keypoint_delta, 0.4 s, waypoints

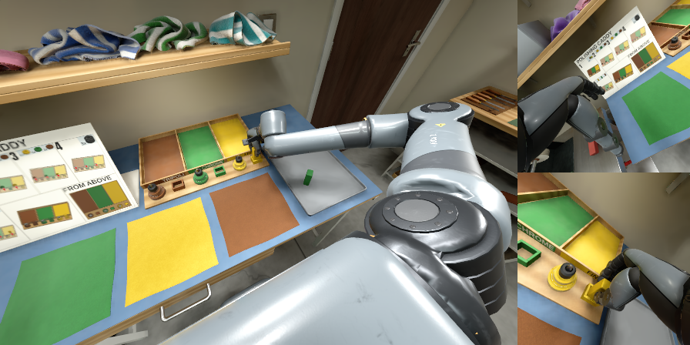R -15 501 511, -1 100 0, -40 0 92, 17, tips 17 27 123, 25 60 125, 6 61 125, -13 42 56. L -628 286 -79, 0 100 1, 43 1 -90, 96, tips 17 13 122, 29 -106 123, 6 -107 125, -18 -107 121. Base. Head -26 52. Camera 1392, 0 78 62, 100 0 0

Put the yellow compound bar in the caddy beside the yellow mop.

R501509500494500513505500487t502516496i499491497m500493497r500500500 L500500500 B500500500 E501500
